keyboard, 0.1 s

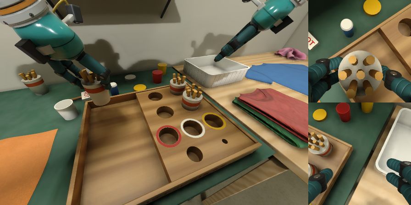R 228 104 372, -41 85 34, 65 0 76, 79, tips 0 -49 146, 12 48 147, -12 48 147. L -151 138 242, 11 92 39, 95 1 -30, 49, tips 0 35 145, 12 -31 146, -12 -31 146. Base. Head -20 40. Camera 271, 0 64 76, 100 0 0

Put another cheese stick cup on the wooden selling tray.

L> d17 f1 s1 e2 x15
